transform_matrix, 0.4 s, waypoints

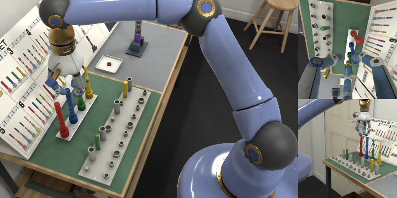R 599 -50 195, 1 0 -100, 92 -39 1, 26, tips 0 -21 146, 19 10 146, -18 11 146. Base. Camera 257 420 801, 15 -64 -75, -95 -31 7
matrix: 0.386 0.923 0.009 0.599 0.923 -0.386 -0.002 -0.050 0.002 0.009 -1.000 0.195; gripper: 0.026; thumb: 0.000 -0.021 0.146; index: 0.019 0.010 0.146; middle: -0.018 0.011 0.146
base: 0.000 0.000 0.000

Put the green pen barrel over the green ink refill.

matrix: -0.529 0.848 0.001 0.550 0.848 0.529 -0.004 -0.022 -0.004 -0.001 -1.000 0.165; gripper: 0.027; thumb: 0.000 -0.022 0.146; index: 0.020 0.010 0.146; middle: -0.017 0.011 0.146
